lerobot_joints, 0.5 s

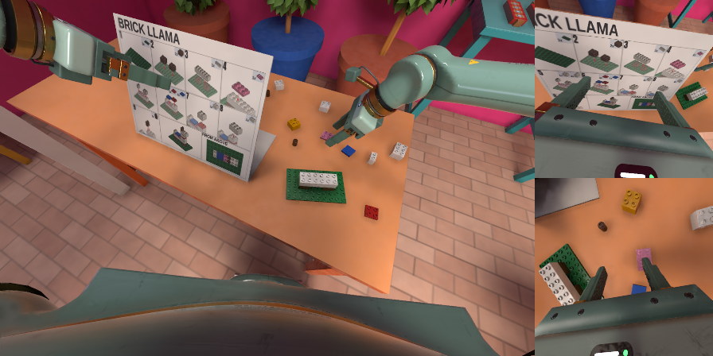R joints 111 46 -107 101 -98 61 -34, 572 -150 66, 14 40 -91, 93 -36 -1, 62. L joints 59 66 -15 131 -131 98 -10, 520 273 251, 61 -35 -71, -50 -86 0, 110. Torso joints 180. Base. Camera 206 6 452, 47 4 -88, 9 -100 0
{"right_j1.pos": 110.7, "right_j2.pos": 45.6, "right_j3.pos": -107.0, "right_j4.pos": 101.1, "right_j5.pos": -97.5, "right_j6.pos": 60.8, "right_j7.pos": -34.2, "right_grip.pos": 56, "left_j1.pos": 59.1, "left_j2.pos": 66.3, "left_j3.pos": -15.5, "left_j4.pos": 130.9, "left_j5.pos": -131.3, "left_j6.pos": 98.5, "left_j7.pos": -9.8, "left_grip.pos": 100, "t1.pos": 180.0, "forward.pos": 0.0, "left.pos": 0.0, "turn_left.pos": 0.0}

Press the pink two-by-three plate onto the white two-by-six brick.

{"right_j1.pos": 108.7, "right_j2.pos": 42.7, "right_j3.pos": -106.5, "right_j4.pos": 92.6, "right_j5.pos": -98.0, "right_j6.pos": 59.9, "right_j7.pos": -32.5, "right_grip.pos": 56, "left_j1.pos": 59.0, "left_j2.pos": 66.3, "left_j3.pos": -15.4, "left_j4.pos": 130.9, "left_j5.pos": -131.2, "left_j6.pos": 98.4, "left_j7.pos": -9.9, "left_grip.pos": 100, "t1.pos": 180.1, "forward.pos": 0.0, "left.pos": -0.1, "turn_left.pos": 0.0}
